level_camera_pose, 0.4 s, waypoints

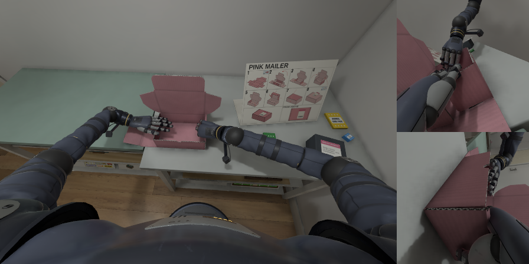R 31 629 407, 0 75 66, -100 -6 7, 4, tips 11 37 122, 20 55 123, 4 56 124, -12 57 121, -28 58 109. L -214 646 388, 46 88 -14, -89 46 -1, 27, tips 51 -105 75, 26 -141 100, 4 -153 102, -17 -145 97, -40 -123 85. Base. Head 4 58. Camera 1459, 0 84 54, 100 0 0
R508657352500575566400494507004t500500500i500500500m500500500r500500500l500500500 L447662347546588486411546499027t500500500i500500500m500500500r500500500l500500500 B500500500 E500500

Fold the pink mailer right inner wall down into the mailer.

R507662353500574567400495506000t506513496m500499500r500497499l500499500 L446666346544588483410545498029t501502502i501498497l500504504 E499499
